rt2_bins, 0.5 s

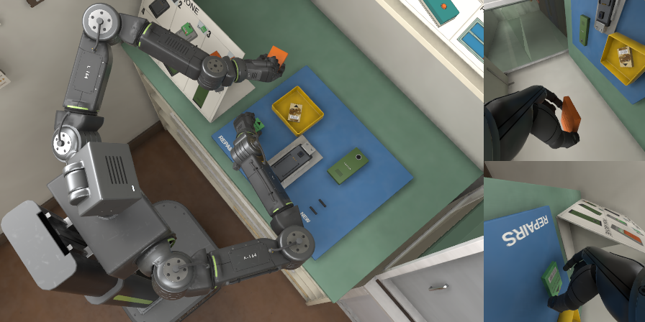R 519 48 35, 62 -1 -79, 1 100 0, 34, tips 12 8 105, 13 71 106, 6 37 62, -8 34 53, -18 33 47. L 629 92 253, 85 31 -42, -34 94 0, 27, tips 12 -12 105, 13 -67 105, 6 -38 53, -9 -36 47, -18 -35 43. Base. Camera 157 -394 1448, 18 25 -95, 78 -62 -2

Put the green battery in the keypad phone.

0 129 127 147 158 162 93 101 128 120 128 129 135 128 128 128 128 128 128 129 128 128 129 128 128 128 128 128 128 218 128 128 128 128 128 128 128 128 128 128 128 128 128 128 128 128 128 128
